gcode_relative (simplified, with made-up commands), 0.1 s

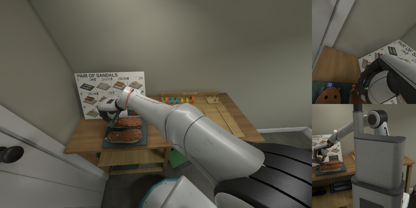R 84 657 873, -5 17 -98, -29 94 18, 11, tips 22 51 176, 34 83 178, 9 84 178, -14 57 94, -30 55 85. Base. Head 43 46. Camera -2 211 1389, 51 47 -72, 68 -73 0

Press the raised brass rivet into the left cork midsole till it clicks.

G91 G1 X0.0 Y0.0 Z0.0 A0.0 B0.0 C0.0 S25.4
